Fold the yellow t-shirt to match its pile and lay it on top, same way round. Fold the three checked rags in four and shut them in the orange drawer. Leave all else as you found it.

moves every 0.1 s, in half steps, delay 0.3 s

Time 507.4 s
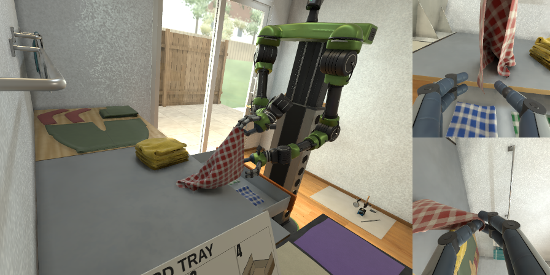C521 R541566470413514453488401493000t500496645i512503648m488502647e588573575 L555622480427532440437501577046t500532645i512469647m488469646e677578542

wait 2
Lt500495500i500505500m500505500
hold
Lt500495500i500505500
Lt500495500i500505500m500505500
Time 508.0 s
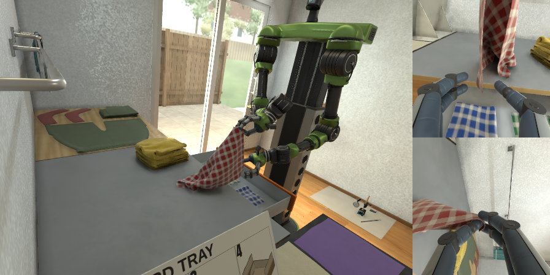C521 R541566470413514453488401493000t500496645i512503648m488502647e588573575 L554622480427533440436501577046t500532645i512469647m488469646e677579542

Lt500495500i500505500m500505500
Lt500495500i500505500
Lt500495500i500505500m500505500
Lt500495500i500505500m500505500
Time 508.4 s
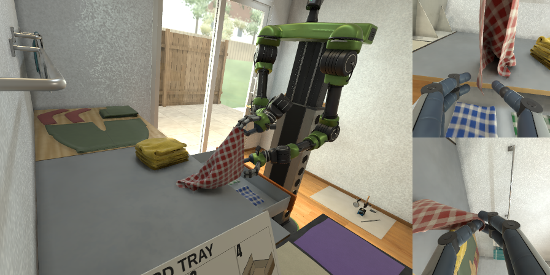C521 R541566470413514453488401493000t500496645i512503648m488502647e588573575 L554622480427533440436501577033t500526645i512475647m488475646e677579542

Lt500495500i500505500
Lt500495500i500505500m500505500
Lt500495500i500505500m500505500
Lt500495500i500505500
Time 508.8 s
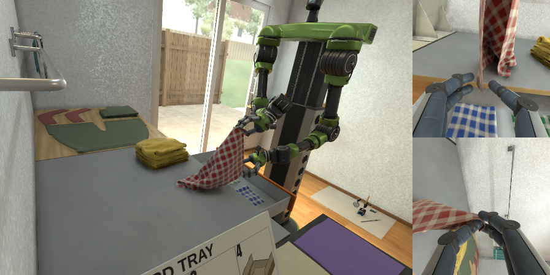C521 R541566470413514453488401493000t500496645i512503648m488502647e588573575 L554622480427533440436501577022t500520645i512481647m488480646e677579542

Lt500495500i500505500m500505500
Lt500495500i500505500m500505500
Lt500495500i500505500m500505500
Lt500495500i500505500m500505500
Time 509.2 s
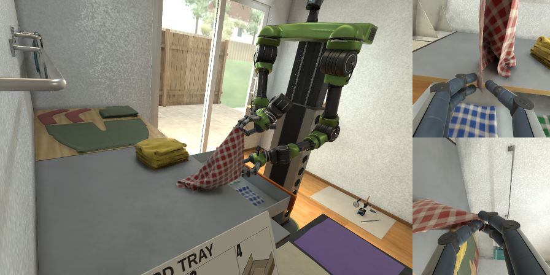C521 R541566470413514453488401493000t500496645i512503648m488502647e588573575 L554622480427533440436501577011t500514645i512486647m488485646e677579542

Lt500495500i500505500m500505500
Lt500495500i500505500m500505500
Lt500495500i500505500m500505500
Lt500495500i500506500m500505500
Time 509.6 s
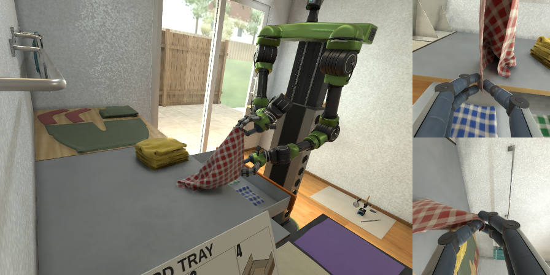C521 R541566470413514453488401493000t500496645i512503648m488502647e588573575 L554622480427533440436501577000t500508646i512492647m488491647e677579542

Li500507499m500506499
Lt500492496i500507497m500506497
Lt500479488i500517491m500516492
Lt500469479i500525485m500525486
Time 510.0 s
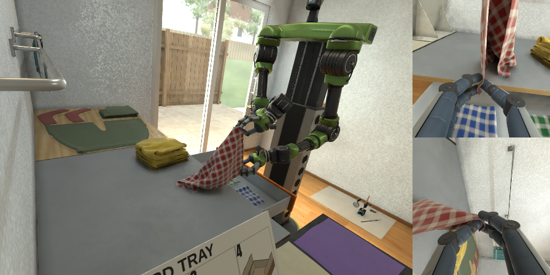C521 R541566470413514453488401493000t500496645i512503648m488502647e588573575 L554622480427533440436501577000t500506647i512494648m488493648e677579542

Lt500466476i500528483m500527484
Lt500468477i500527484
Lt500468478
hold
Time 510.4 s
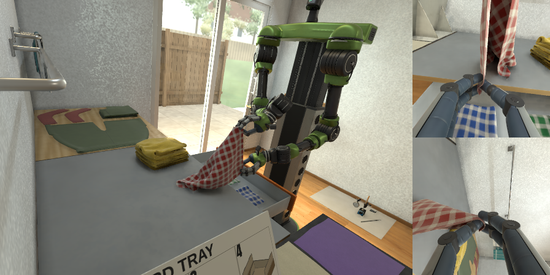C521 R541566470413514453488401493000t500496645i512503648m488502647e588573575 L554622480427533440436501577000t500504646i512496647m488496647e677579542

hold
hold
hold
hold
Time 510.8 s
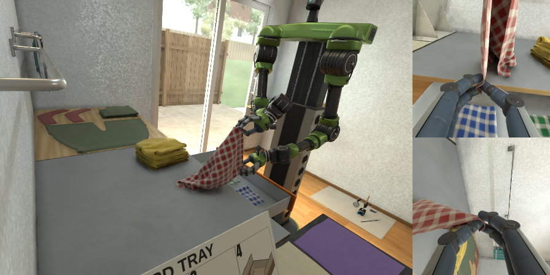C521 R541566470413514453488401493000t500496645i512503648m488502647e588573575 L554622480427533440436501577000t500503645i512496647m488496647e677579542

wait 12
R493492512 L500486496492500497500
R483484520496498502500 L501474491484500495500
R475478529495498504500 L501464487479502492500
R474476531497498505500 L501462487478502491500
R474474531497498505500 L500462486476502490500
R472474530497498505500 L500460486476502490500
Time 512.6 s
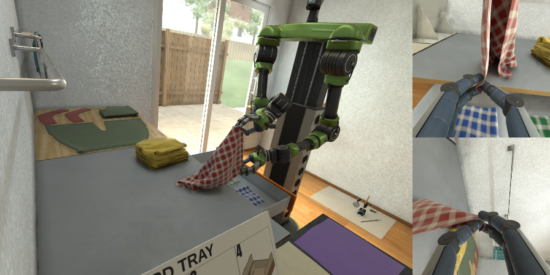C521 R539564472413513452488401494000t500496645i512503648m488502647e587574577 L554620479428531438437505577000t500503645i512496647m488496647e677578542

R472476530497498505500 L500460486476502490500
R472474530497498505500 L500460486476502490500
R475478529497498505500 L501460487476502490500
R476482530497498505500 L499460487476502490500
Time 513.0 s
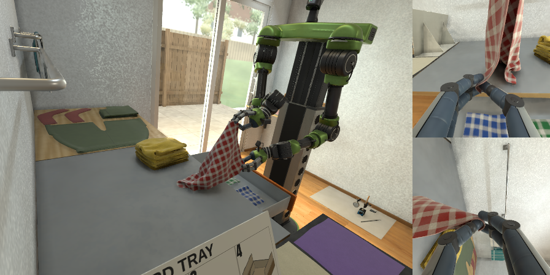C521 R534560477414510451491400495000t500496645i512503648m488502647e586576581 L554614476428527435438520576000t500503645i512496647m488496647e677578542

R479484529496498507500 L499460487476502490500
R479484529 L499460487476502490500
R477484528497498505500 L499458487475502491500
R477482528497498505500 L500458486473502490500
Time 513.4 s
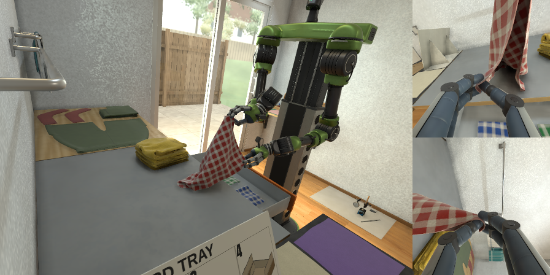C521 R530557481414507449494400497000t500496645i512503648m488502647e585577585 L554607473429522433441534574000t500503645i512496647m488496647e677579542

R477484528497498505500 L499460487474502488500
R477484528497498505500 L499460487474502488500
R479484527497498505500 L499458487476502490500
R480484528497498505500 L499458487476502490500
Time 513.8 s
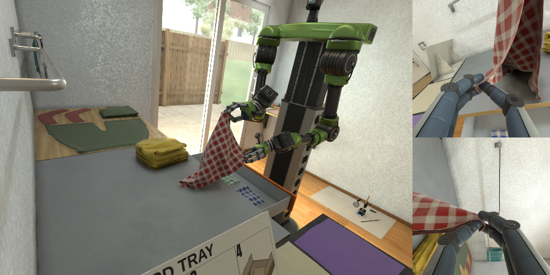C521 R526554485415503448497400499000t500496645i512503648m488502647e584578589 L554600470429516431444547568000t500503645i512496647m488496647e677579542

R480488528497498505500 L499456487474502488500
R481488526497498505500 L496454488474502488500
R482488524497498505500 L494452491473502490500
R482488524495498504500 L492450490473502490500
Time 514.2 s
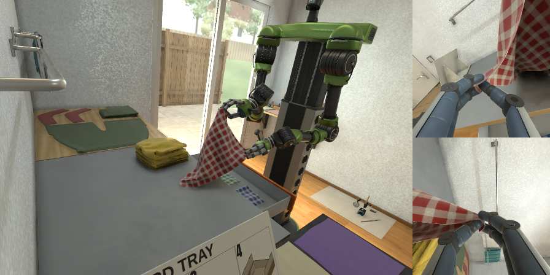C521 R522552490415500447500400500000t500496645i512503648m488502647e583579592 L553594468429511430449560561000t500503645i512497647m488496647e675579541

R482490524497498505500 L492450490471502489500
R482488524496498507500 L492450490472502487500
R482488524496498507500 L494450491472502487500
R482490524 L494450491474502488500
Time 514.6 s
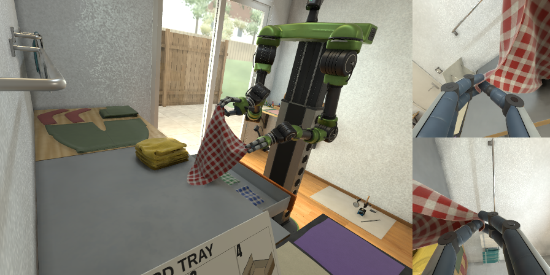C521 R519550493416497446502400502000t500496645i512503648m488502647e583580596 L552586466429504430454572552000t500503645i512497647m488496647e674580540

R485488524497498505500 L494448491473502490500
R483488523497498505500 L492450490473502490500
R486492522497498505500 L493452493476502490500t500470479
R488492519497498505500 L492454495478502491500
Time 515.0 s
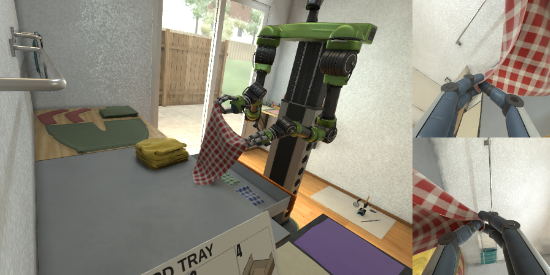C521 R516548497417493445505400504000t500496645i512503648m488502647e583581599 L551577464428498431460582540000t500502645i512497647m488496647e671580538

R489492517497498505500 L490454496478502491500m500526485
R490492515497498505500 L490454496478502491500
R490494515497498505500 L490456496479502492500
R490494515 L490456496479502492500
